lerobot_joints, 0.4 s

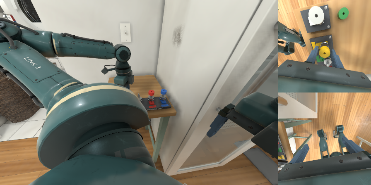R joints 111 5 -77 105 -66 98 -76, 283 56 167, 0 0 -100, 0 -100 0, 110. L joints 56 138 -58 134 113 -78 140, 170 464 79, 0 0 -100, 66 75 0, 42. Torso joints 255. Base. Head 65 36. Camera 67 79 379, 34 73 -59, 90 -43 0
{"right_j1.pos": 110.8, "right_j2.pos": 4.7, "right_j3.pos": -76.9, "right_j4.pos": 104.9, "right_j5.pos": -65.9, "right_j6.pos": 98.1, "right_j7.pos": -75.6, "right_grip.pos": 100, "left_j1.pos": 55.6, "left_j2.pos": 138.0, "left_j3.pos": -58.2, "left_j4.pos": 134.1, "left_j5.pos": 113.0, "left_j6.pos": -78.0, "left_j7.pos": 139.5, "left_grip.pos": 38, "t1.pos": 255.4, "forward.pos": 0.0, "left.pos": 0.0, "turn_left.pos": 0.0, "pan.pos": 64.8, "tilt.pos": 36.1}

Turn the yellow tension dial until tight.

{"right_j1.pos": 110.8, "right_j2.pos": 4.7, "right_j3.pos": -76.9, "right_j4.pos": 104.9, "right_j5.pos": -65.9, "right_j6.pos": 98.1, "right_j7.pos": -75.6, "right_grip.pos": 100, "left_j1.pos": 55.6, "left_j2.pos": 138.0, "left_j3.pos": -58.1, "left_j4.pos": 134.0, "left_j5.pos": 113.1, "left_j6.pos": -78.0, "left_j7.pos": 139.8, "left_grip.pos": 31, "t1.pos": 255.4, "forward.pos": -0.2, "left.pos": 0.1, "turn_left.pos": 0.0, "pan.pos": 64.7, "tilt.pos": 36.1}
